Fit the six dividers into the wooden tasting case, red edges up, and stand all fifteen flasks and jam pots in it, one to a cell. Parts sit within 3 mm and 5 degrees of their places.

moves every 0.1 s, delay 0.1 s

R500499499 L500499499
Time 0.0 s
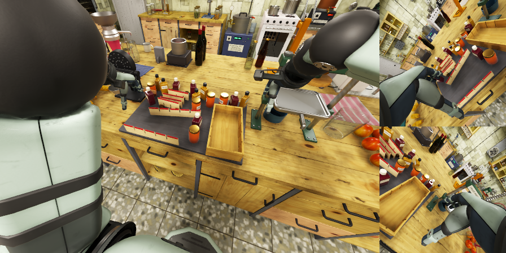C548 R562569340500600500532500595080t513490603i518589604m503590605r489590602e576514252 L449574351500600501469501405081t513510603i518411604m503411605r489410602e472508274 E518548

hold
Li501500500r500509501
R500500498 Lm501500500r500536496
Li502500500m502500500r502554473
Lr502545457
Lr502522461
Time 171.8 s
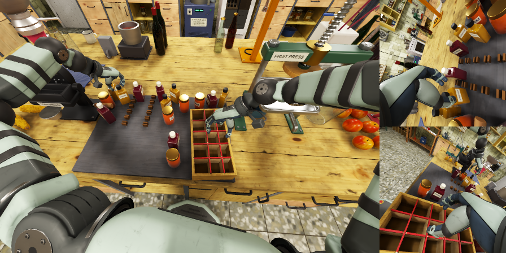C556 R517608319493595469405504532054t513506605i520573605m505573605r492534556e564519275 L407609388483598509447498415037t513485605i520437605m506436605r492466555e395555296 E513556

R447506509494491503500 L466503535503487503500
R448506508494491503500 L467504533503488503500
R450506508495491503500 L470504530503488503500
R453508507495492503500 L476502523503490502500
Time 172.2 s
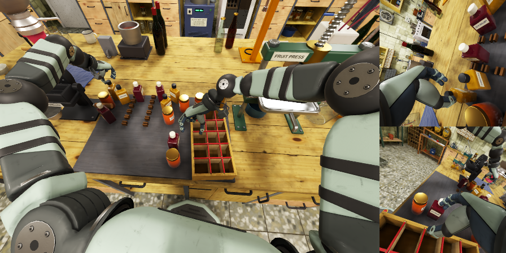C556 R494611323495591460402503518054t513506605i520573605m505573605r492534556e554532286 L393612403478597508463500407037t513485605i520437605m506436605r492466555e409558308 E513556

R457509506495493503500 L484499515502493502500
R470509503497495502500 L493497506
R485509501499497501500
R495506499500499501500
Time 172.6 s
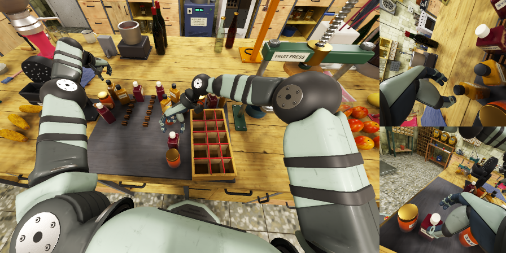C556 R483615325496589455401501512054t513506605i520573605m505573605r492534556e547544292 L390611406477597508467500405037t513485605i520437605m506436605r492466555e419564315 E513556

hold
L501499496
L501500497501500500500
hold
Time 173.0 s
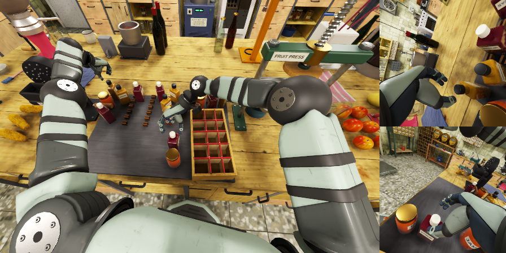C556 R482616325495589456401501512054t513506605i520573605m505573605r492534556e547545293 L389611406477597509467501405037t513485605i520437605m506436605r492466555e419564315 E513556

hold
hold
L502498496
R501501498
R501507497
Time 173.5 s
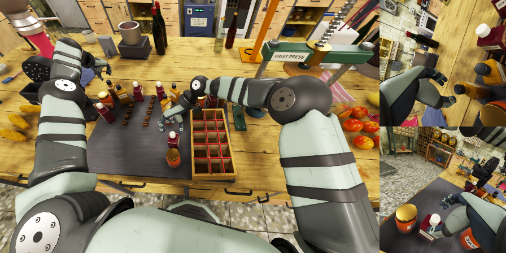C556 R482616325495589456401501512054t513506605i520573605m505573605r492534556e547545293 L389611406477597509467501405037t513485605i520437605m506436605r492466555e419563315 E513556

R501514497500499500500
R501521498
R500524498
R500523498
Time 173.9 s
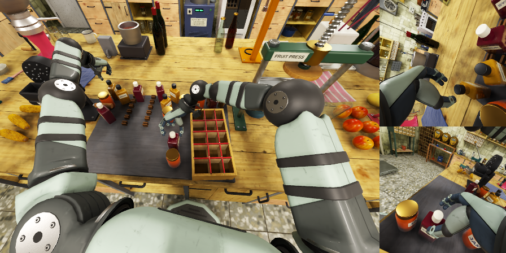C556 R482625325496589455401501511054t513506605i520573605m505573605r492534556e545550294 L389611406477597509467501405037t513485605i520437605m506436605r492466555e419563315 E513556

R501518498t500502500i500497500m500497500
R501511499t500504500i500495500m500495500
R501505499m500495500
Rt500504500i500495500m500495500
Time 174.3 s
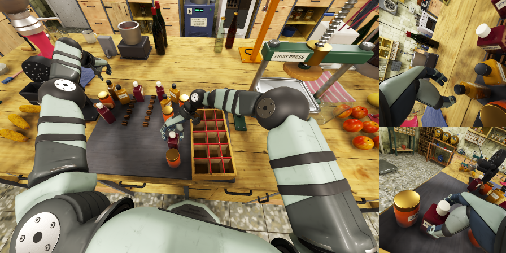C556 R482631325496589455401501511049t513508605i520570605m505570605r492534556e545554295 L389611406477597509467501405037t513485605i520437605m506436605r492466555e419563315 E513556

R501500498t500504500i500495500m500495500
Rt500504500i500495500m500495500
Rt500504500i500495500m500495500
Rt500502500i500499500m500499500
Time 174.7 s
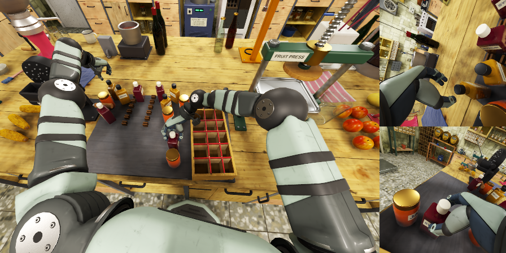C556 R482631325496589456401501511041t513511605i520565605m505565605r492534556e545554295 L389611406477597509467501405037t513485605i520437605m506436605r492466555e419563315 E513556

Rt500507499i500497499m500497499r500500498
Rt501513498i499495499m500495498
Rt501515498i499494499m500494498r500500497
Rt501515497i499492499m500492498
Rr500500498
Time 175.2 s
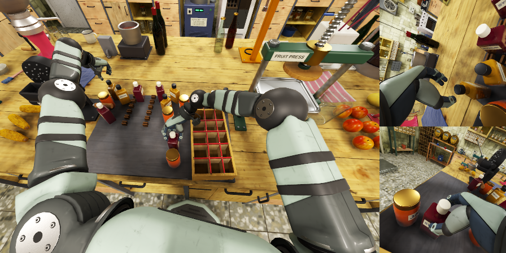C556 R482631325496589455401501511038t513513605i519564605m506564605r492534553e544554295 L389611406477597509467501405037t513485605i520437605m506436605r492466555e419563315 E513556

R501495498r500500498
R501488498i500492499r500500498
R500476499
R501461499r500500498
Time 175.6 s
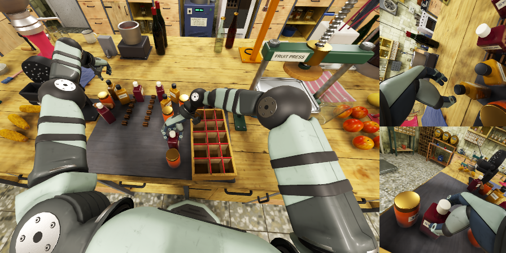C556 R482626325496589455401501511038t512513604i520564605m506564605r492534551e545551294 L389611406477597509467501405037t513485605i520437605m506436605r492466555e419563315 E513556

R501454498
R501456498
R506462495r500501498
R516469489500499500500
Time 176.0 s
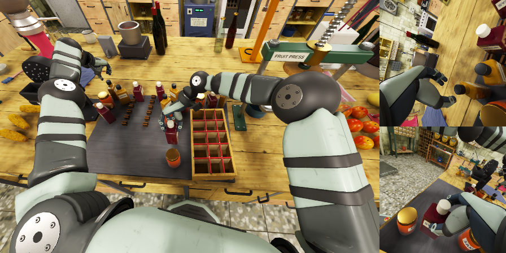C556 R484606323496590456401501511038t512513604i520563605m506564605r492534549e548540290 L389611406477597509467501405037t513485605i520437605m506436605r492466555e419563315 E513556

R528478481500497500500
R538486475500496500500
R543492472500497500500t502515498r500501499
R544497471500497500500
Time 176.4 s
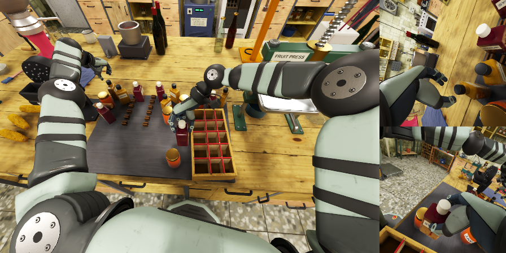C556 R500601313498590456400501506038t512513604i520563605m506564605r492535547e557528283 L389611406477597509467501405037t513485605i520437605m506436605r492466555e418563315 E513556

R544501470500496500500
R544505471500496500500
R542509473500496500500
R539513474499496500500
